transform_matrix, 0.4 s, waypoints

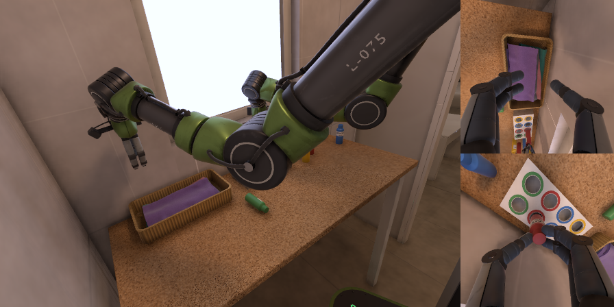R 574 -235 140, 0 6 -100, -33 94 6, 11, tips 0 -14 144, 12 15 146, -12 13 146. L 761 201 248, 17 -8 -98, 88 -43 19, 42, tips 0 30 145, 12 -29 147, -12 -29 147. Base. Camera 189 519 517, 52 -72 -45, -84 -53 -13
right matrix: -0.945 -0.327 -0.001 0.574 -0.326 0.943 0.060 -0.235 -0.019 0.057 -0.998 0.140; gripper: 0.011; thumb: 0.000 -0.014 0.144; index: 0.012 0.015 0.146; middle: -0.012 0.013 0.146
left matrix: 0.438 0.883 0.171 0.761 0.899 -0.430 -0.080 0.201 0.003 0.189 -0.982 0.248; gripper: 0.042; thumb: 0.000 0.030 0.145; index: 0.012 -0.029 0.147; middle: -0.012 -0.029 0.147
base: 0.000 0.000 0.000

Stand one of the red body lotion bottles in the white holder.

right matrix: -0.945 -0.326 -0.008 0.574 -0.326 0.943 0.061 -0.235 -0.012 0.061 -0.998 0.131; gripper: 0.000; thumb: 0.000 -0.004 0.140; index: 0.012 0.006 0.142; middle: -0.012 0.007 0.143
left matrix: 0.438 0.883 0.171 0.760 0.899 -0.430 -0.081 0.201 0.002 0.189 -0.982 0.248; middle: -0.012 -0.029 0.146
